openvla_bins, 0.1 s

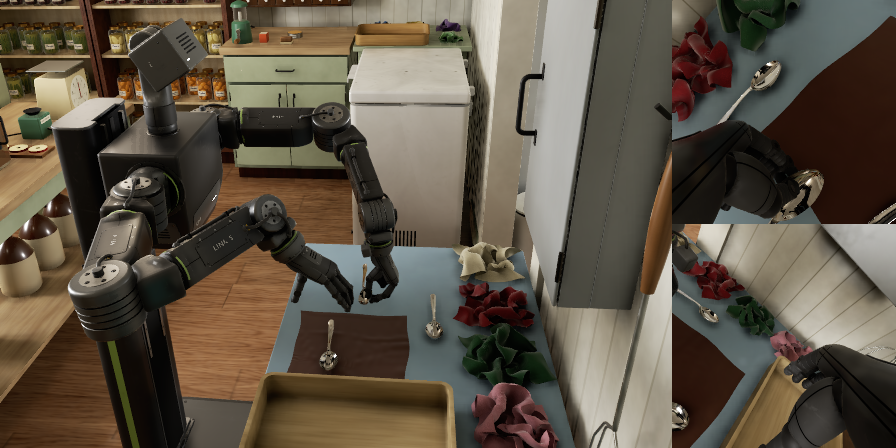R -27 140 1208, 3 88 47, 99 4 -12, 81, tips 13 -10 103, 18 89 104, 3 90 105, -11 90 102, -24 88 86. L 78 164 1489, -51 73 45, -85 -49 -18, 0, tips 14 -35 102, 20 -46 105, 6 -46 104, -8 -36 47, -18 -35 43. Base. Camera 1675, -3 -88 -47

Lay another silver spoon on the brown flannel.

128 128 128 128 128 128 255 128 128 128 128 128 128 128 128 128 128 128 128 128 128 128 122 133 118 128 127 130 0 128 128 128 128 128 128 128 128 128 128 128 128 128 128 128 128 128 128
